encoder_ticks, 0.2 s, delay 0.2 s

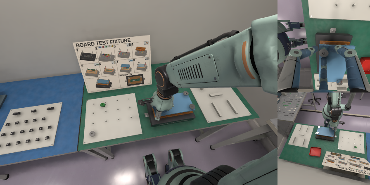R joints -12 -4 136 -4 38 42, 277 59 118, -1 0 -100, 88 -47 0, 35, tips 0 -26 146, 22 13 146, -22 13 147. Torso joints 165. Base. Head -10 56. Camera 50 198 643, 55 -10 -83, -17 -98 0
1914,1997,3592,2005,2483,2531,35,0,-26,146,22,13,146,-22,13,147,165,0,0,2048,1934,2684

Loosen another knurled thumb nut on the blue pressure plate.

1914,1999,3589,2005,2487,3135,36,0,-26,146,23,13,147,-22,13,147,165,0,0,2048,1934,2684
